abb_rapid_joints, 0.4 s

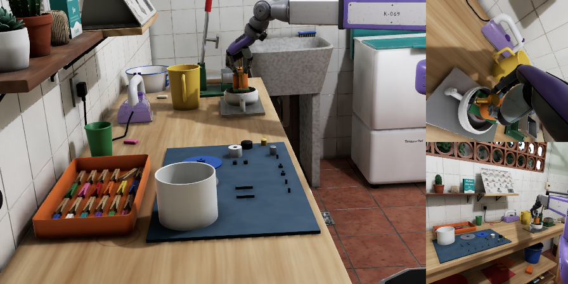R joints 66 90 150 5 -55 -35, 357 -665 145, -22 -16 -96, 78 -62 -8, 17, tips 14 31 121, 24 64 123, 6 63 122, -8 28 66, -17 31 57. Torso joints 687. Base. Camera 1371 894 513, -47 -82 -32, -86 51 -6
MoveAbsJ [66.1,90.3,149.6,4.6,-55.0,-34.7], vmax, fine, tool0;
g_MoveTo 17.0;
Set_thumb [14.1,31.3,121.2];
Set_index [23.8,63.6,122.9];
Set_middle [6.4,63.2,121.7];
Set_ring [-7.9,28.4,65.5];
Set_little [-17.1,31.2,57.1];
Set_torso [686.6];
Set_base [0.0,0.0,0.0];

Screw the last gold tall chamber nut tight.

MoveAbsJ [61.3,90.2,159.6,-18.8,-58.6,5.3], vmax, fine, tool0;
g_MoveTo 18.5;
Set_thumb [14.2,30.1,121.3];
Set_index [23.8,64.7,122.9];
Set_middle [6.4,64.1,121.7];
Set_ring [-7.9,28.3,67.0];
Set_little [-16.7,31.2,56.9];
